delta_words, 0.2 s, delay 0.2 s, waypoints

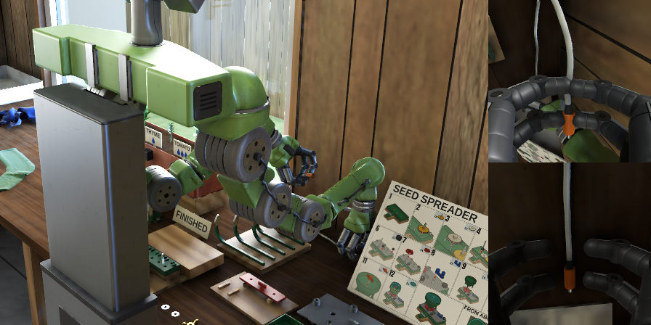R 337 970 1613, 0 100 0, 80 0 61, 28, tips 19 -23 131, 18 21 131, -18 21 130, -18 -21 130. L 193 782 1717, 65 75 13, 55 -59 59, 0, tips 18 5 128, 18 -5 131, -18 -11 129, -18 10 129. Base. Camera 1798, 1 40 92, 100 -2 0

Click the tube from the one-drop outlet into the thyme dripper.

R down 9 tipaway 0 close 8t500502500i500498500m500498500r500502500 L away 1t501480483i500530468m500531474r500470473 B500500500
